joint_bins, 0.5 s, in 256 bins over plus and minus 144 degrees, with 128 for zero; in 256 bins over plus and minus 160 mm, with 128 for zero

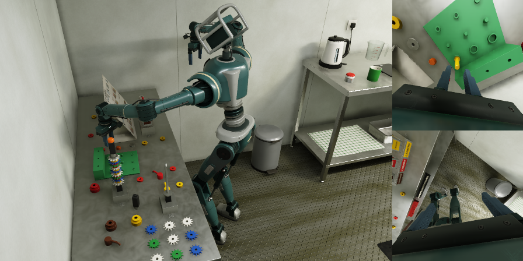R joints 129 59 -102 121 -62 98 -118, 345 -233 353, 0 0 -100, 0 -100 0, 110. L joints 91 69 -108 77 -86 74 5, 468 496 113, 0 0 -100, 4 100 0, 30. Torso joints 428. Base. Camera -648 1525 1157, 41 -72 -56, -87 -49 0

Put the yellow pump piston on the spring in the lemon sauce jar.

128 128 128 128 128 128 128 255 123 126 127 126 128 123 127 69 128 128 128 128
